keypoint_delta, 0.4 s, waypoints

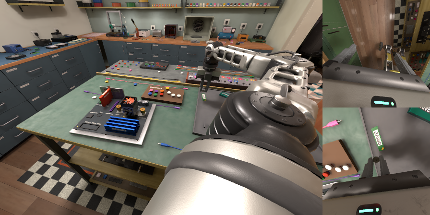R 241 352 581, 0 100 1, 96 0 -28, 19. L -499 121 -204, 0 100 0, 57 0 82, 110. Base. Head -55 40. Camera 439, 0 64 77, 100 0 0

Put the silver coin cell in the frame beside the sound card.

R342470457504500501494500498 L500500500 B500500500
